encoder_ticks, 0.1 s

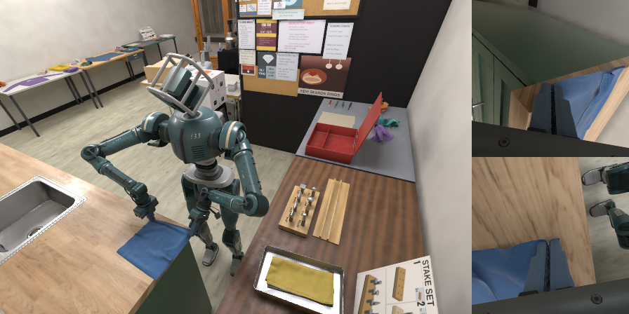R joints 82 44 -113 122 70 -69 0, 336 -159 74, 0 0 -100, -99 14 0, 3. L joints 68 33 -125 131 -3 -80 24, 341 79 62, 67 -21 -71, 71 -9 70, 2. Torso joints 507. Base. Camera 847 564 1005, -73 -32 -61, -35 93 -7
2985,2554,763,3435,2839,1259,2051,3,2823,2429,626,3539,2019,1141,2319,2,507,0,0,2048

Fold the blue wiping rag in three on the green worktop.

2983,2554,761,3428,2837,1262,2046,4,2824,2429,627,3540,2021,1141,2318,4,507,0,0,2048
